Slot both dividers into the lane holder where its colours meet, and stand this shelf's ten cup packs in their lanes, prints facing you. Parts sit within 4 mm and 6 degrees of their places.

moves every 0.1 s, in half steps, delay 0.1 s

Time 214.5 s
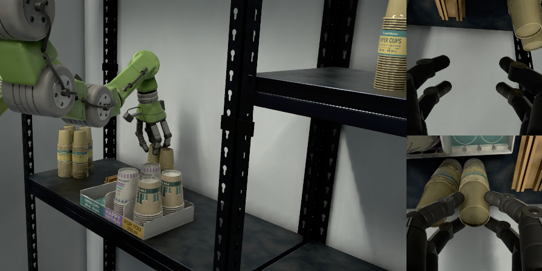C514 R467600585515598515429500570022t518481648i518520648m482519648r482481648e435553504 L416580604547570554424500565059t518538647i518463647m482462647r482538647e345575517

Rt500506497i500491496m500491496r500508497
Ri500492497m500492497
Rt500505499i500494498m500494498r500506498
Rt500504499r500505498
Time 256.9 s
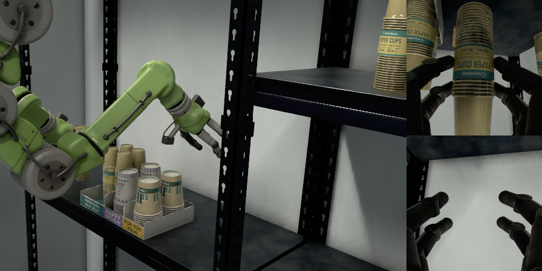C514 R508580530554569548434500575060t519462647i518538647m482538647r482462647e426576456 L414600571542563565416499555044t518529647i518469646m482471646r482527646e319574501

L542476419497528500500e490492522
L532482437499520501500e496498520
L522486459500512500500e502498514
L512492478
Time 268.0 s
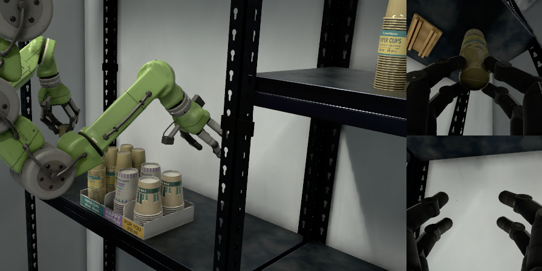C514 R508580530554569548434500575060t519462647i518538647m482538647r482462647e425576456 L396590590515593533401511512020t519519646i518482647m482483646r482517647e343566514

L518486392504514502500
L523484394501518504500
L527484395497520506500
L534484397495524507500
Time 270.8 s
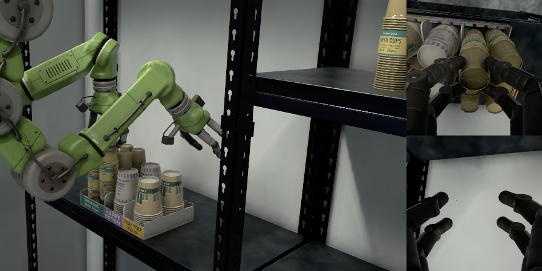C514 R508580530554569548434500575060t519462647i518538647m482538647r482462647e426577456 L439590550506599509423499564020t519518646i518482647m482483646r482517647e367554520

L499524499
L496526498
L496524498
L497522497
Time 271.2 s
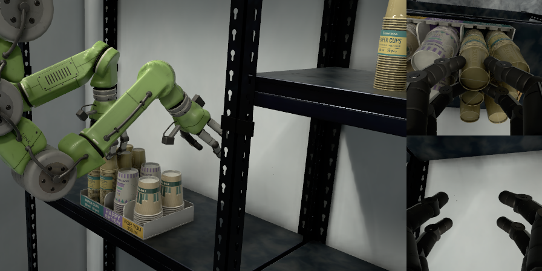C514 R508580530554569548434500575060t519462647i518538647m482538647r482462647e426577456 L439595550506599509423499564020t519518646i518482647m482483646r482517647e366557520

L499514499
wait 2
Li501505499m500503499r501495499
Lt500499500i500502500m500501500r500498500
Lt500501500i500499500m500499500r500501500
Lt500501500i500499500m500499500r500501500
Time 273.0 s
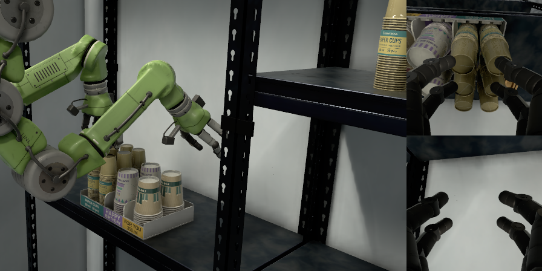C514 R508580530554569548434500575060t519462647i518538647m482538647r482462647e426577456 L434589554515598514428501569051t519534647i518467647m482468647r482533647e359559518

Re496488496 L441458539527524467500e451520482
L446460538524522470500r500502500e424526463
L452464533524520473500e431514460
L463472525518514481500
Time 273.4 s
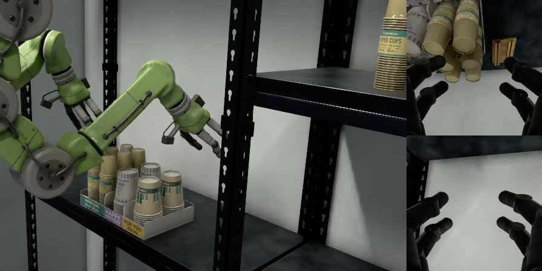C514 R508580530554569548434500575060t519462647i518538647m482538647r482462647e425575456 L423580563540588526442502581069t519543647i518458647m482458647r482543646e342565512

L475480517509508489500
L487490509504504496500
hold
hold
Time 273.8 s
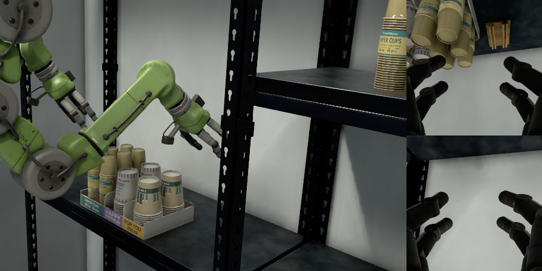C514 R508580530554569548434500575060t519462647i518538647m482538647r482462647e426576456 L417576567550581530448500586069t519543647i518458647m482457647r482543646e336567507

hold
hold
hold
hold
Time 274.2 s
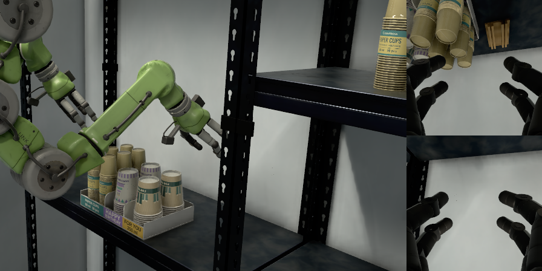C514 R508580530554569548434500575060t519462647i518538647m482538647r482462647e426576456 L417576567550581531448500586069t519543647i518458647m482457647r482543646e336567507

hold
hold
hold
hold
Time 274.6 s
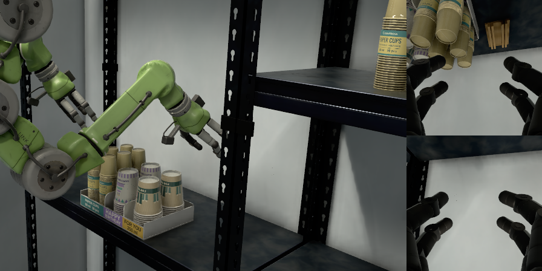C514 R508580530554569548434500575060t519462647i518538647m482538647r482462647e426576456 L417576567550581531448500586069t519543647i518458647m482457647r482543646e336567507

done
